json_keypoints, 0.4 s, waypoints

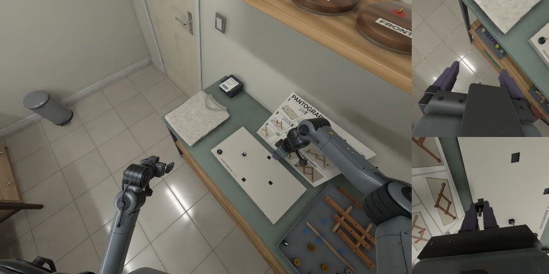R 558 -288 94, 0 0 -100, -79 61 0, 17. L 369 261 164, 47 2 -88, 1 -100 -2, 94. Base. Camera 220 14 865, 42 10 -90, 23 -97 0
{"right": {"points": [558.3, -288.0, 214.1, 572.8, -298.9, 94.0, 543.5, -276.3, 94.2]}, "left": {"points": [312.7, 258.4, 269.4, 369.5, 203.9, 162.4, 368.8, 317.9, 164.7]}, "base": [0.0, 0.0, 0.000]}

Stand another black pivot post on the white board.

{"right": {"points": [573.7, -273.1, 200.7, 585.6, -282.1, 80.8, 562.6, -264.3, 80.7]}, "left": {"points": [313.9, 257.7, 270.1, 369.5, 203.0, 162.5, 368.6, 317.0, 164.6]}, "base": [-0.1, -0.1, 0.000]}
